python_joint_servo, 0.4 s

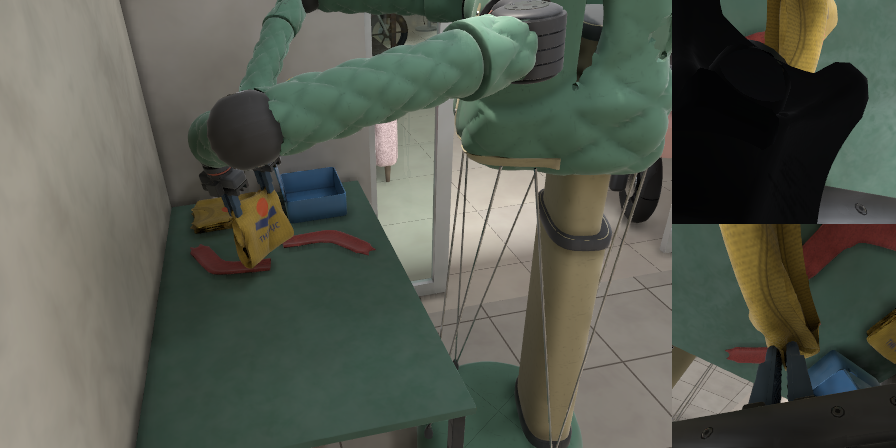R joints 95 23 -119 104 92 -71 12, 679 -27 258, -11 -14 -98, 92 -39 -5, 8. L joints 87 38 -109 102 92 -65 -51, 734 106 259, -10 -15 -98, -92 40 4, 8. Torso joints 911. Base. Camera 303 1301 923, 12 -86 -50, -99 -10 -7
right.servo_j([1.655, 0.408, -2.085, 1.822, 1.605, -1.242, 0.201])
right.gripper.move(0.008)
left.servo_j([1.525, 0.661, -1.910, 1.784, 1.611, -1.131, -0.887])
left.gripper.move(0.008)
torso.move(0.911)
base.move(0.000, 0.000, 0.000)

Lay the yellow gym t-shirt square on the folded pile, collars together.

right.servo_j([1.663, 0.430, -2.091, 1.720, 1.659, -1.293, -0.100])
right.gripper.move(0.005)
left.servo_j([1.510, 0.600, -1.874, 1.692, 1.688, -1.140, -0.777])
left.gripper.move(0.004)
torso.move(0.907)
